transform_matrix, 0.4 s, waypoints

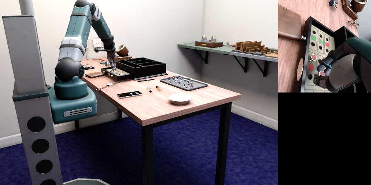R 425 533 70, 9 -10 -99, 43 90 -5, 9, tips 15 34 124, 21 58 125, 4 58 126. Base. Camera -80 -1011 419, 39 87 -31, 91 -42 -3
matrix: -0.900 0.427 0.088 0.425 0.419 0.903 -0.098 0.533 -0.121 -0.051 -0.991 0.070; gripper: 0.009; thumb: 0.015 0.034 0.124; index: 0.021 0.058 0.125; middle: 0.004 0.058 0.126
base: 0.000 0.000 0.000

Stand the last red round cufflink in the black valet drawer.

matrix: -0.899 0.428 0.093 0.423 0.420 0.903 -0.091 0.535 -0.123 -0.043 -0.992 0.058; gripper: 0.000; thumb: 0.015 0.038 0.123; index: 0.020 0.055 0.124; middle: 0.004 0.055 0.124
